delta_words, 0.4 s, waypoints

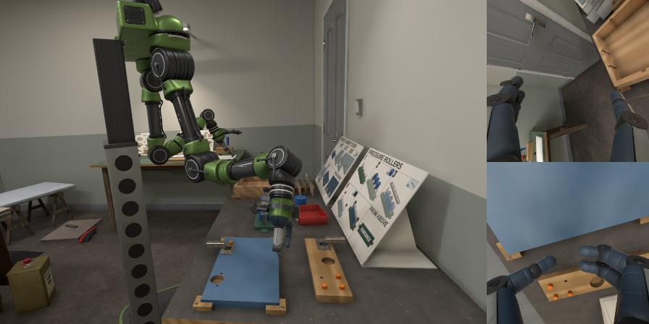R 82 372 636, 0 100 4, 30 -4 95, 30, tips 0 -24 129, 12 23 131, -12 23 131. L -59 198 1573, 76 51 40, -31 83 -47, 126, tips 0 75 145, 12 -74 147, -12 -74 147. Base. Camera 443, -1 20 98, 100 5 0

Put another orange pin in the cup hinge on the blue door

R right 86 down 19 near 84 tipnear 3 cw 15 tipleft 1 open 1t500500500i500500500m500500500 L right 0 B500500500
